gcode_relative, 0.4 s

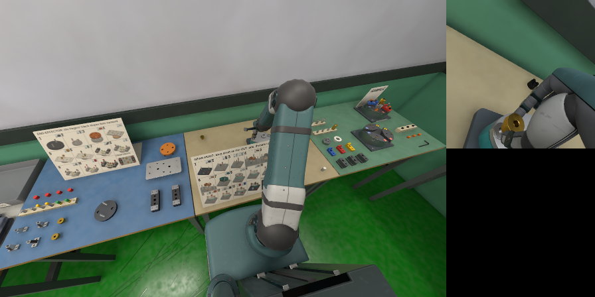R 613 -172 105, 0 0 -100, 94 -33 0, 12, tips 16 28 124, 15 65 125, 7 45 62. Base. Camera 13 158 818, 59 -12 -80, -20 -98 0

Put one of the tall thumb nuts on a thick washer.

G91 G1 X-0.5 Y-0.1 Z-5.0 A0.0 B0.0 C0.0 S0.0
M100 (thumb) -0.1 -9.2 1.6
M100 (index) -1.3 10.1 2.4
M100 (middle) 0.0 0.0 2.1
